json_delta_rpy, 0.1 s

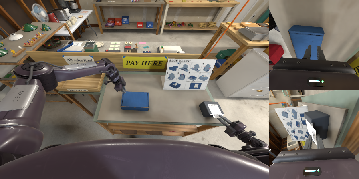R 337 -648 94, 90 24 -37, -38 1 -93, 16. L 543 83 154, -1 -29 -96, 100 -5 0, 20. Base. Head 0 55. Camera 127 -3 774, 57 0 -82, 0 -100 0

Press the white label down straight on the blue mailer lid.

{"right": {"position": {"x": 0.4, "y": 0.9, "z": -0.8}, "rotation": {"roll": 0.1, "pitch": 0.1, "yaw": 0.1}, "grip": 0.10}}
